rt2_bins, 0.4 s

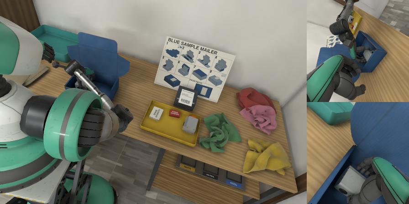R 522 26 50, 0 2 -100, 100 -1 0, 71, tips 15 3 124, 21 91 125, 4 87 125, -13 87 121, -27 88 110. L 495 200 190, 47 -5 -88, 9 100 0, 31, tips 15 -24 124, 21 -70 125, 4 -70 125, -13 -70 122, -27 -72 109. Base. Camera -229 -397 854, 67 1 -75, 17 -98 14

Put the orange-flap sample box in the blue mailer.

0 125 108 188 128 127 125 75 128 129 128 128 126 128 128 129 128 128 129 128 128 129 127 128 128 128 128 128 128 172 128 128 128 128 128 128 128 128 128 128 128 128 128 128 128 128 128 128
